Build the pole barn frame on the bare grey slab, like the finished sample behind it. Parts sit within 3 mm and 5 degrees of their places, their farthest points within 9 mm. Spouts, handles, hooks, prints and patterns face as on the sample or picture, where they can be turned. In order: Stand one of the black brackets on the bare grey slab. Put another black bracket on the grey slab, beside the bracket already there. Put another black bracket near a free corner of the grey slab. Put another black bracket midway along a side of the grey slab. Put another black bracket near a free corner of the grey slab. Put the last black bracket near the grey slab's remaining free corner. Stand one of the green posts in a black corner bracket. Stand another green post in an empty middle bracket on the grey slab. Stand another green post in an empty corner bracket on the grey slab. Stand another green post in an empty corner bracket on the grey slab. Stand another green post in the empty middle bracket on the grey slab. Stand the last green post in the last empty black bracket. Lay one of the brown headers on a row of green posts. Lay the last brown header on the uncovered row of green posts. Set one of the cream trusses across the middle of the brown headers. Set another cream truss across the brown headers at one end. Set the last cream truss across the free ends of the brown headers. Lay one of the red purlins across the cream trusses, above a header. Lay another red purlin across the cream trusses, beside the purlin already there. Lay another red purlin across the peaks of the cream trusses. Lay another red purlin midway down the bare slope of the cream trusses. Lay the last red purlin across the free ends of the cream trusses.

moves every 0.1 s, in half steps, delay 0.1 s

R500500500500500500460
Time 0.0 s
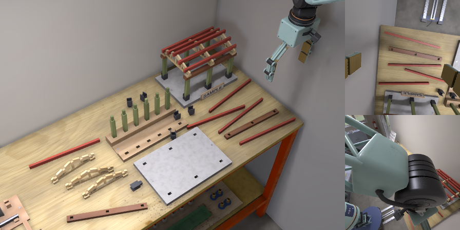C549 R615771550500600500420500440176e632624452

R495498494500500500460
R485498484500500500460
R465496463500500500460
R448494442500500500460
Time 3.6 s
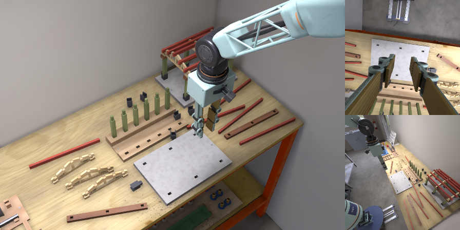C549 R528762473500600500420500440038e594603409

B548500500
B538500500
B523500500
hold
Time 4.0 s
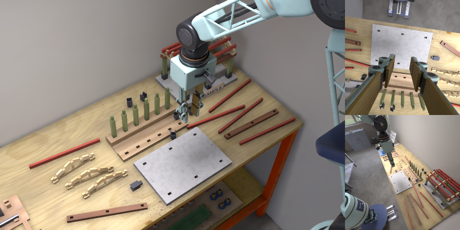C549 R518762487500600499420500440038e584603423

hold
hold
hold
hold
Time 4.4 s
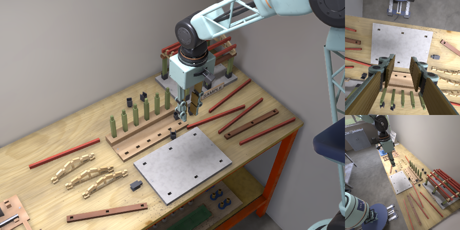C549 R519762486500600500420500440038e584603422

hold
R500502500
R500512500e500512500
R500528500e500528500
R500544500e499542502
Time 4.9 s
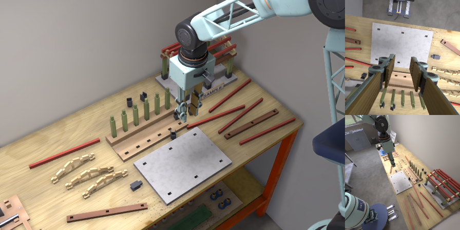C549 R519765486500600500420500440038e584606423

R500554500e496546505
R500552500e496546505
R500544500e500542500
R501540498e501542498
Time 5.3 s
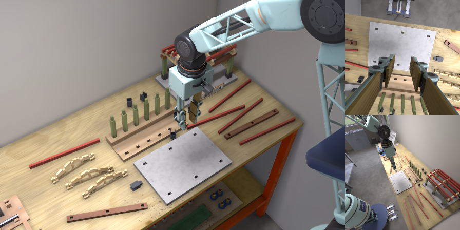C549 R519775487500600500420500440038e583615423

R500542500e501542498
R500544500e500544500
R500540500e500542500
R500534500e502540497
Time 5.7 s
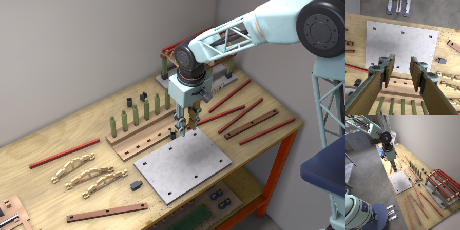C549 R519784487500600500420500440038e583624423

R500520500e506530495
hold
hold
hold
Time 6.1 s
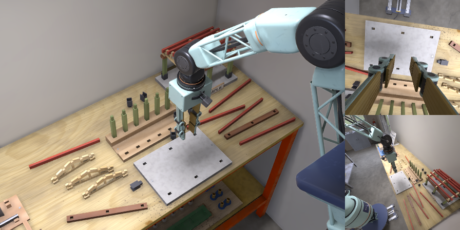C549 R519787486500600500420500440038e584628422

hold
hold
R498486499
R496472499503504500500
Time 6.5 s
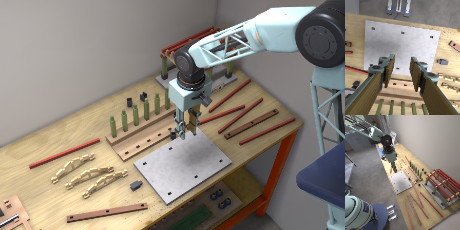C549 R518786487500600500420500440038e584628422

R487460493506510499500
R478464489511518498500
R471480486515526496500
R464496481517530497500
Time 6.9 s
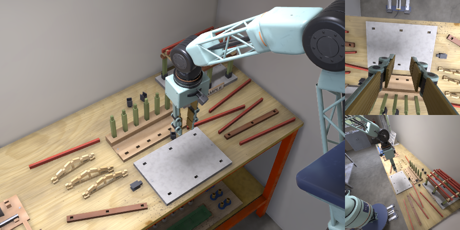C549 R515779485502600507413505451038e585626416

R460512481520532497500
R461522479520532497500
R460528481518532499500
R461532482518532499500
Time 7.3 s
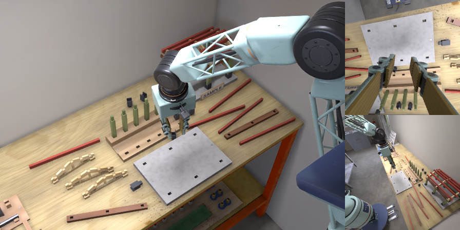C549 R506783481507598520404512474038e577627412

R462536480518534499500
R462538480521534498500
R461540482521532498500
R460540481518532499500
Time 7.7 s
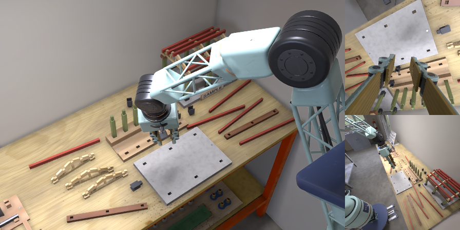C549 R498790476516594531401516500038e564633411

R461540482518532499500
R461540482518532499500
R461540479520532497500
R462540480520532497500
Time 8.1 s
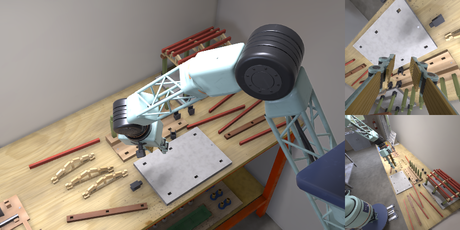C549 R490799472526589538405517526038e547641409

R462540480521532498500
R461538482520532500500
R460540481518532499500
R462542480520532497500
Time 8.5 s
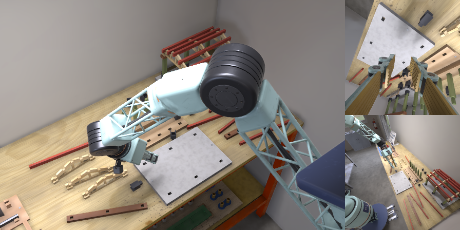C549 R482807468538582543415513550038e529654408

R462546480520532497500
R462548480520530497500
R462556480518530499500
R464564481518530499500
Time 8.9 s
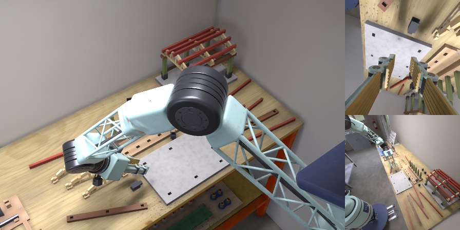C549 R474817464550575543429506571038e512670407

R471568486516524499500
R478566489511516498500
R490548493507508500500
R496532499
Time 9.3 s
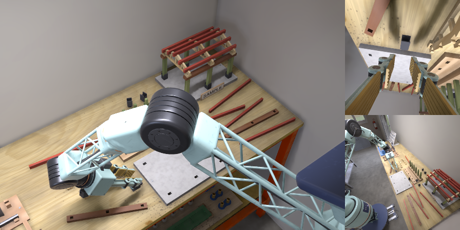C549 R469830462557570542440501580038e500685407

R502512501500500503500
R500504500
hold
hold
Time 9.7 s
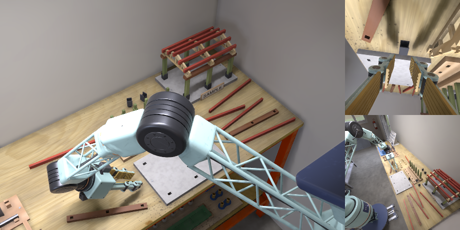C549 R469832461557570543440500580038e499686407

R500510500
R498522499
R498536499500502500500
R498538499
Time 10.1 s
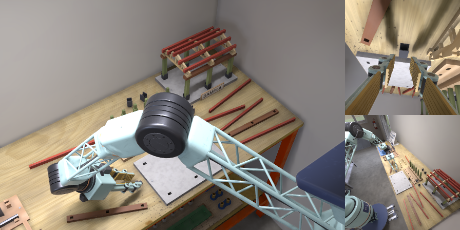C549 R468836461557571542441500580038e498689408

R500532500
R500520500
hold
R500504500
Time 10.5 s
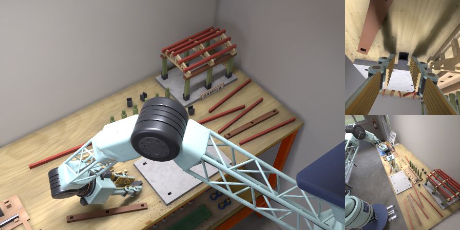C549 R469841461557570542441500581038e496692408

hold
R500500500499500502462
hold
hold
hold
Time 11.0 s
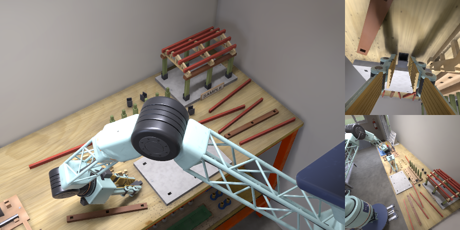C549 R469841461557571542441500581022e496691408

hold
hold
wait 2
R500486500
R500468500498498499500
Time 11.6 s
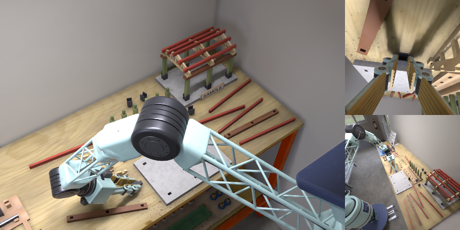C549 R469840461557571542441500581022e496691408

R506444499490492500500
R513434499482488501500
R518440499475484504500
R520456500469480505500
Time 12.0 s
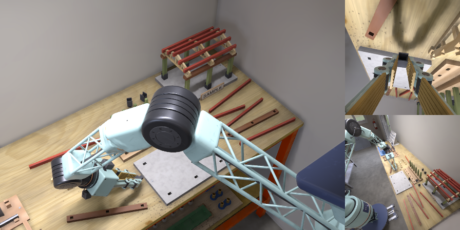C549 R471828461552576539434507574022e506678409

R521470498468478504500
R523478499466480503500
R521484498466480503500
R520486500466480505500
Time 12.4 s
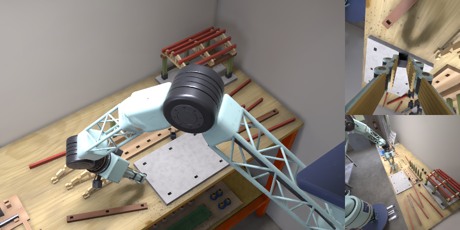C549 R475823461544586527422521559022e517666413

R521488498466478505500
R523490499466478505500
R521494498468478504500
R520494500468478504500
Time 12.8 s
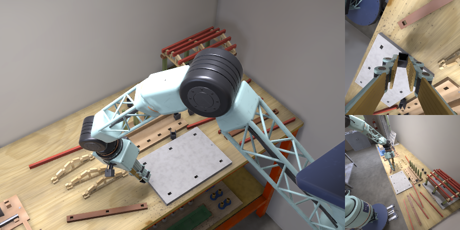C549 R480821460537592513413530539022e526660418

R521496498468478504500
R523496499468480504500
R523498499466478505500
R523498499465478504500
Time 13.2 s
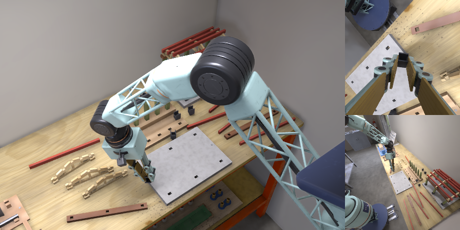C549 R484820460533594497407533516022e532657425

R523498499466478503500
R521498498468478504500
R521500498468478504500
R523500499468478504500
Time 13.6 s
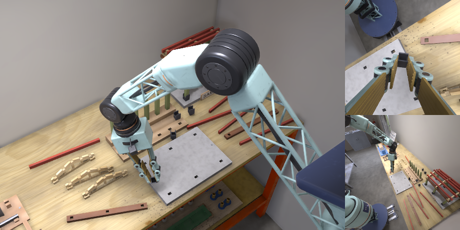C549 R489820460532593481405531493022e535659433

R523500499468478504500
R523498499466478503500
R521502498466478503500
R523506499466478503500
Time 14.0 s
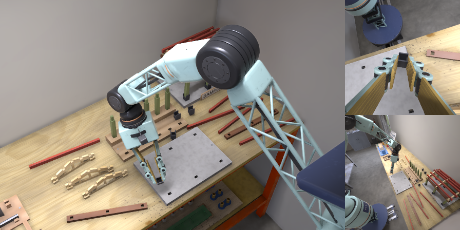C549 R494820459534587465407524470022e535663442

R524506498468478504500
R524508498468478504500
R522514496468478504500
R521520498468478504500
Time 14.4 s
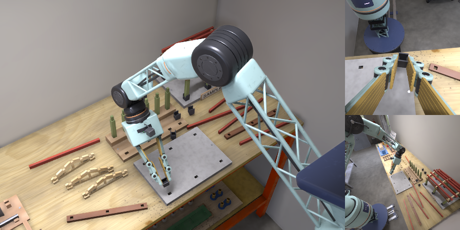C549 R499822459538579451413511451022e533671451

R520530500472480502500
R516536499477484501500
R508534499487490501500
R504526501494496501500
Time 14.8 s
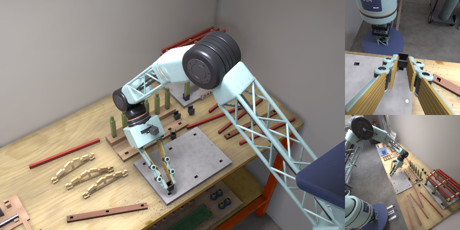C549 R502829459543570443420501440022e528681458

R503516500
hold
hold
hold
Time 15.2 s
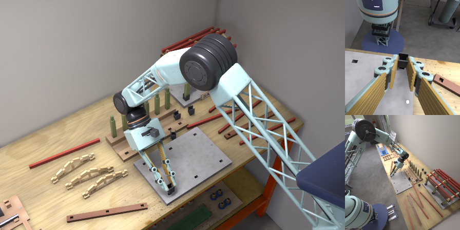C549 R502831459543570443420500440022e527682459

R497504500
R496508502
R497508500
R500506500
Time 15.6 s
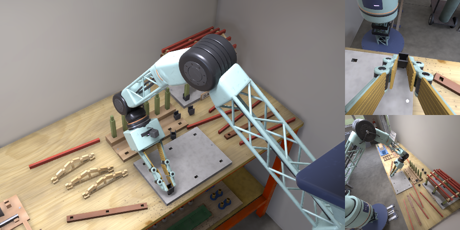C549 R502832459543570443420500440022e526683459

R500506500
R500510500
R500514500
R500518500
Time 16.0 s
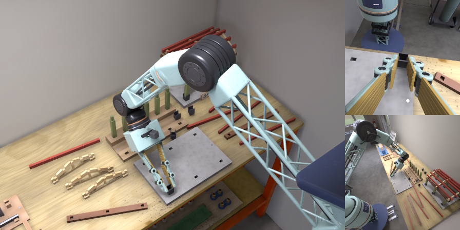C549 R502834459543570443420500440022e526685460

R500518500
R500512500
R500504500
hold
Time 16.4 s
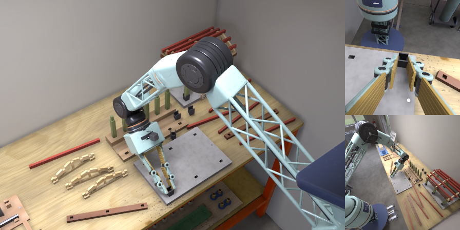C549 R502836459543570443420500440022e525686460

hold
R500504500500500503514
hold
R500504500500500500500
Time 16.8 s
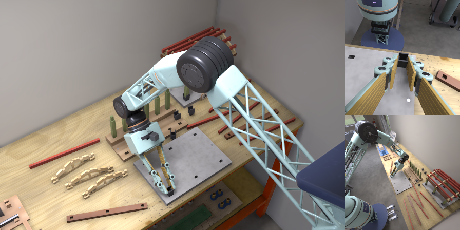C549 R502836459542570443420500440022e525686460

hold
hold
R500504500
hold
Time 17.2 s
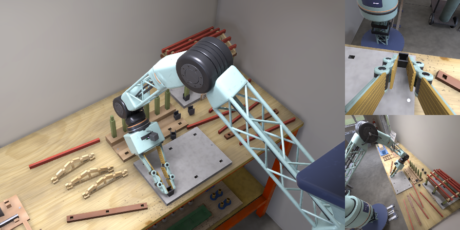C549 R502837459543570443420500440028e525687461

R500502500
hold
hold
R500492500
R500480500
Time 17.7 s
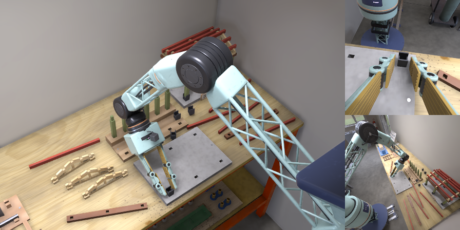C549 R502836459543570443420500440036e525686460

R500462500
R500448500
R500438510503502502503
R503434527508506503500
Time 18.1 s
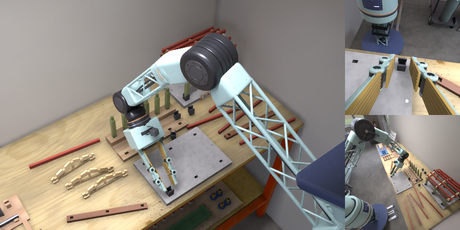C549 R501826459542571444419500441036e529679458

R506440549515510506500
R507458572523516509500
R509474586527518510500
R510488591529520511500
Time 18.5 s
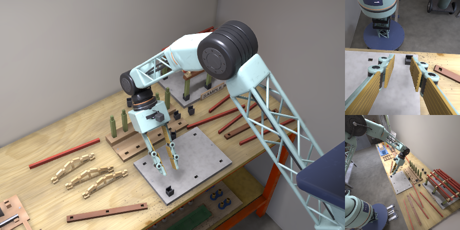C549 R503817473532581451414503450039e541668457

R507496589529520511500
R509498590532518511500
R509498590533518512500
R510498589533518512500
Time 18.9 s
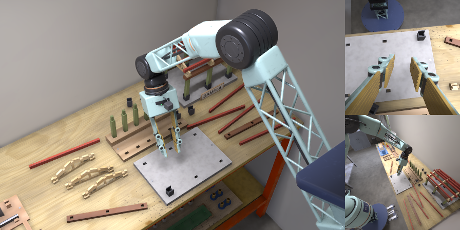C549 R505816492519592465407505464039e551661458

R509498590533520512500
R506502591533520512500
R508506587533518512500
R510516589533518512500
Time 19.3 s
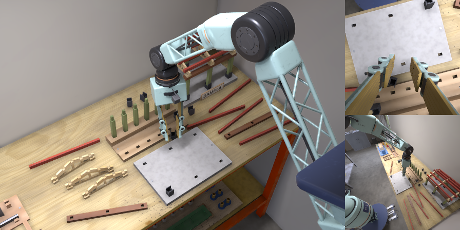C549 R507816511507598483402503479039e560655458

R507528579530516510500
R505542558524512508500
R501546536516508505500
R501536516510504503500
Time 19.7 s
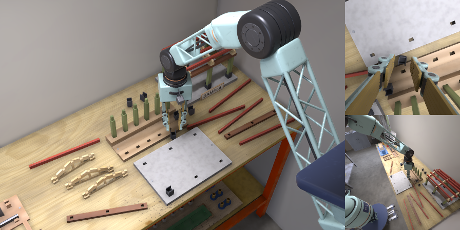C549 R508824524501600497401500489039e561656461

R499520504
R498510499
hold
hold
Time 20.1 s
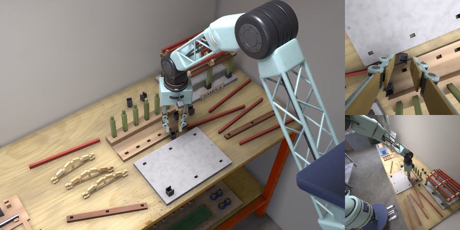C549 R508826524500600500401500489039e561657461

hold
hold
R497512500
R497526500500502500500
R497542500
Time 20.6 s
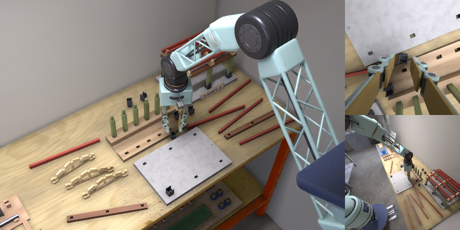C549 R508828524500600500401500489039e560658462

R500546500500502500500
R500536500
R500524500
hold
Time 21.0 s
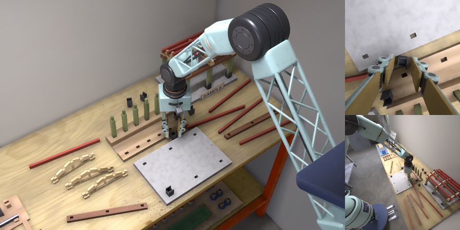C549 R508836524500600500400500491039e557663466

hold
hold
R500500500500500500461
hold
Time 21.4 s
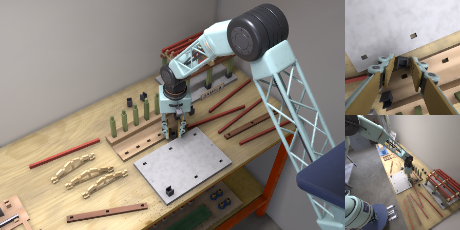C549 R508837524500600500400500491039e557663466

hold
hold
hold
hold
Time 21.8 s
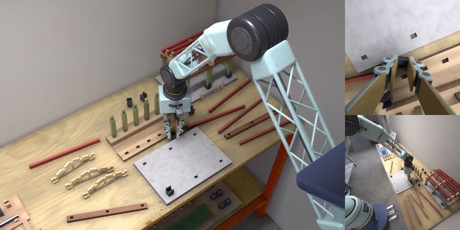C549 R508837524500600500400500491022e557663466

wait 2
R500486500
R500470500
R502446494500504500500
R506432485500508500500
